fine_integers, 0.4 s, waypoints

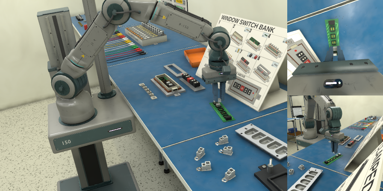R 336 514 52, -1 -1 -100, -13 -99 1, 13. Base. Camera 1250 28 601, -87 20 -45, 28 95 -12
33626,51360,5181,31271,-1963,-130,1283,0,0,0

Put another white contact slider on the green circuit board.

34505,51609,3713,31307,-2009,-35,683,-6,1,2
